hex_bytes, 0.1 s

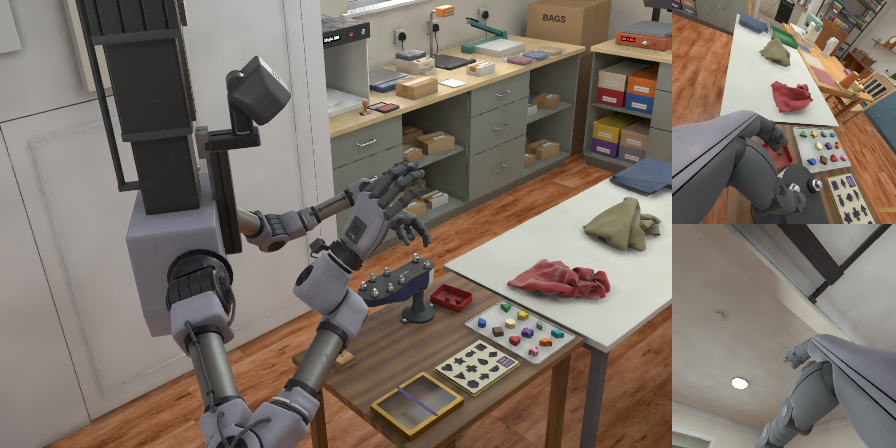R 88 512 1088, 84 -9 53, 3 -97 -23, 96, tips 15 -12 123, 26 105 124, 5 106 125, -16 106 122, -40 102 103. L 174 1012 1810, 32 54 -78, -76 -36 -55, 68, tips 15 -8 124, 24 -90 126, 5 -91 125, -11 -40 66, -27 -38 59. Base. Camera 1232, -3 46 89, 100 7 0

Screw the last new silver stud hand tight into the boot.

8008008008008008000008008008008008008008008008008008008008008008008207E97EA8867376E67C98007D38007FC82A80180082B7FF800800800800800800800800800
